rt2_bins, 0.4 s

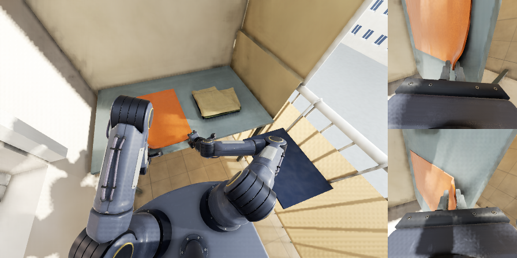R 467 -138 809, 75 16 -64, -59 -27 -76, 17. L 480 121 809, 76 -8 -64, -64 7 -77, 11. Base. Camera 41 -23 1542, 54 -17 -83, -31 -95 0

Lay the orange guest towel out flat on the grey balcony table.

0 128 128 129 128 128 128 210 127 128 129 128 128 128 209 128 128 128
